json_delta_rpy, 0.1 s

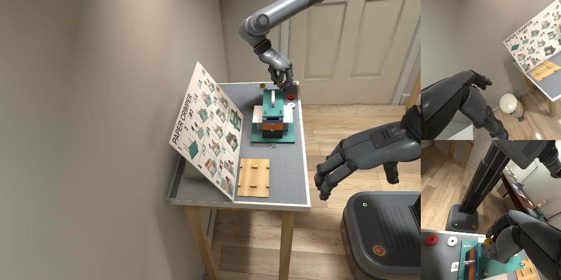R 568 -171 963, -1 0 -100, -84 55 1, 17, tips 17 29 123, 25 63 125, 6 62 125, -14 42 56. L 478 427 1159, 0 0 -100, -100 -1 0, 96, tips 17 13 122, 29 -106 123, 6 -107 125, -18 -107 121. Base. Camera 643 778 1609, 17 -70 -69, -99 -10 -14

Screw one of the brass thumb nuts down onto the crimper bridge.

{"right": {"position": {"x": 1.1, "y": 0.1, "z": -3.0}, "grip": 0.02}}
